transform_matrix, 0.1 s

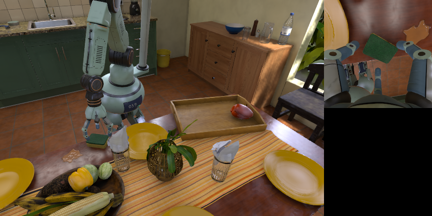R 204 -331 829, 10 -13 -99, -80 -59 0, 95, tips 0 -56 147, 48 28 147, -48 28 147. Camera 920 -599 1470, -59 57 -58, 69 72 0
matrix: 0.586 -0.805 0.095 0.204 -0.794 -0.594 -0.132 -0.331 0.163 0.002 -0.987 0.829; gripper: 0.095; thumb: 0.000 -0.056 0.147; index: 0.048 0.028 0.147; middle: -0.048 0.028 0.147

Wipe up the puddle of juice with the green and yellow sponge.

matrix: 0.586 -0.805 0.093 0.203 -0.793 -0.594 -0.138 -0.331 0.166 0.007 -0.986 0.829; gripper: 0.096; middle: -0.049 0.028 0.146
